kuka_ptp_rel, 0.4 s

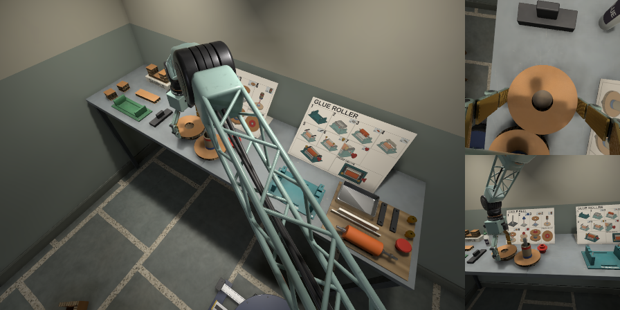R joints -58 75 48 0 57 148, 591 897 35, 0 0 -100, 100 0 0, 166. Torso joints 263. Base. Camera 42 251 864, 50 33 -80, 55 -84 0

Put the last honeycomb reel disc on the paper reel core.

PTP_REL {A1 0.12, A2 -5.06, A3 3.51, A4 0.00, A5 1.55, A6 -0.12}
GRIP(164.0)
